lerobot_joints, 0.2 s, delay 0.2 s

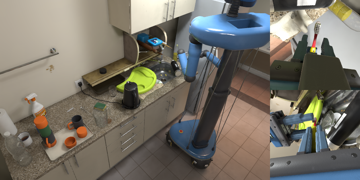R joints -11 2 91 72 -71 150, 476 66 1050, 17 95 -28, 59 -32 -74, 11. L joints -5 -12 123 20 -72 88, 479 111 1047, 58 -37 -72, 78 1 62, 35. Torso joints 830. Base. Camera -1227 977 2167, 75 -15 -65, -20 -98 0
{"right_j1.pos": -11.2, "right_j2.pos": 1.5, "right_j3.pos": 91.5, "right_j4.pos": 71.8, "right_j5.pos": -70.7, "right_j6.pos": 149.7, "right_grip.pos": 12, "left_j1.pos": -4.6, "left_j2.pos": -12.2, "left_j3.pos": 123.0, "left_j4.pos": 19.8, "left_j5.pos": -71.7, "left_j6.pos": 88.1, "left_grip.pos": 38, "t1.pos": 830.1, "forward.pos": 0.0, "left.pos": 0.0, "turn_left.pos": 0.0}

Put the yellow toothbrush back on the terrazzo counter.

{"right_j1.pos": -11.2, "right_j2.pos": 1.5, "right_j3.pos": 91.5, "right_j4.pos": 71.8, "right_j5.pos": -70.6, "right_j6.pos": 149.8, "right_grip.pos": 1, "left_j1.pos": -5.1, "left_j2.pos": -11.8, "left_j3.pos": 121.6, "left_j4.pos": 19.6, "left_j5.pos": -70.5, "left_j6.pos": 88.2, "left_grip.pos": 38, "t1.pos": 830.1, "forward.pos": -0.2, "left.pos": 0.0, "turn_left.pos": 0.0}
